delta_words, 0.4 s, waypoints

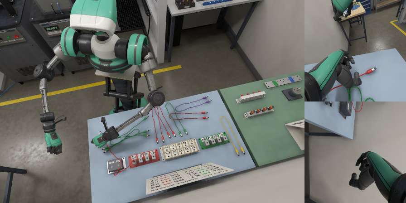R -638 1009 200, -45 68 -58, 79 0 -62, 14, tips 17 26 106, 17 67 108, 6 43 74, -10 40 66, -21 39 59. L -388 1100 304, -16 94 28, 87 0 49, 17, tips 17 -25 106, 17 -70 107, 6 -43 74, -10 -40 66, -22 -39 60. Base. Camera 2021, -3 88 47, 100 3 0

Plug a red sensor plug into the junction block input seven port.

R right 0t500500500i500500500m500500500r500500499l500500500 L down 24 away 9 tipaway 9 cw 1 tipleft 5 open 1t500500500m500500500r500500500l500500500 B500500500
